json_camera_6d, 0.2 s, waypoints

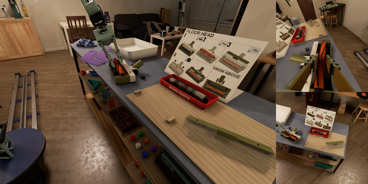R -133 -182 835, 41 90 -13, -91 40 -9, 36. Base. Camera 391, 1 -83 -56
{"arm": {"position": [-0.133, -0.182, 0.835], "rotation": [0.034, -0.155, -0.987, -0.913, 0.398, -0.094], "gripper": 0.036}, "base": [0.000, 0.000, 0.000]}

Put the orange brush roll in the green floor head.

{"arm": {"position": [-0.134, -0.178, 0.838], "rotation": [0.031, -0.174, -0.984, -0.911, 0.399, -0.099], "gripper": 0.020}, "base": [0.000, 0.000, 0.000]}
